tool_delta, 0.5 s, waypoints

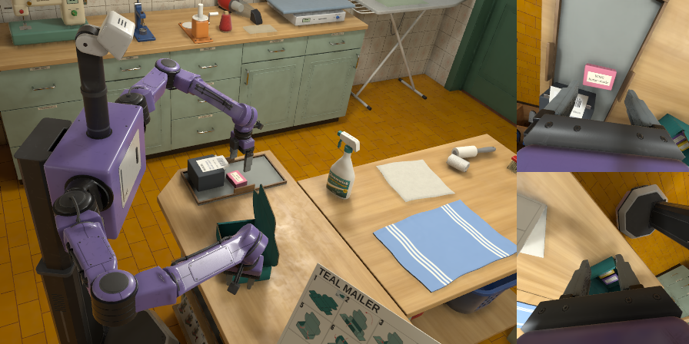R 50 1075 880, -5 97 23, -99 -7 9, 46. L 39 1151 1521, 0 100 0, 57 0 -82, 85. Base. Camera 2111, 6 62 79, 100 -9 0

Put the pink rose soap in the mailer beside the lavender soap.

R501500500 L510492504501501506500 B500500500
